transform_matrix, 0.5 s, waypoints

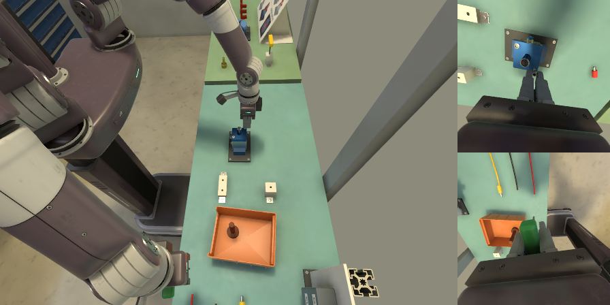R 336 -462 1093, 0 0 -100, -99 -13 0, 24. L 490 36 977, -2 -2 -100, 1 100 -2, 9. Base. Camera 479 -482 1602, -7 53 -85, 100 4 -6
right matrix: 0.134 -0.991 -0.002 0.336 -0.991 -0.134 0.002 -0.462 -0.002 0.001 -1.000 1.093; gripper: 0.024
left matrix: -1.000 0.012 -0.023 0.490 0.013 1.000 -0.020 0.036 0.023 -0.020 -1.000 0.977; gripper: 0.009
base: 0.000 0.000 0.000

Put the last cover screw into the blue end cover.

right matrix: 0.134 -0.991 -0.002 0.336 -0.991 -0.134 0.002 -0.462 -0.002 0.001 -1.000 1.094; gripper: 0.000
left matrix: -1.000 0.013 -0.025 0.490 0.013 0.999 -0.029 0.036 0.025 -0.030 -0.999 0.970; gripper: 0.000
